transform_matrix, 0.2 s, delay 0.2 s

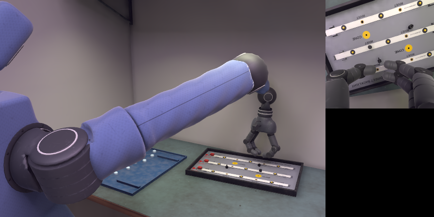R 947 -500 57, -9 4 -100, 37 93 0, 16, tips 0 -20 158, 15 19 160, -15 18 160. Base. Camera -411 -719 635, 86 44 -26, 44 -90 -3
matrix: -0.924 0.371 -0.091 0.947 0.369 0.929 0.038 -0.500 0.099 0.002 -0.995 0.057; gripper: 0.016; thumb: 0.000 -0.020 0.158; index: 0.015 0.019 0.160; middle: -0.015 0.018 0.160
base: 0.000 0.000 0.000

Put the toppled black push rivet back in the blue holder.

matrix: -0.900 0.427 -0.090 0.947 0.425 0.904 0.045 -0.501 0.100 0.002 -0.995 0.038; thumb: 0.000 -0.020 0.159; middle: -0.015 0.019 0.160
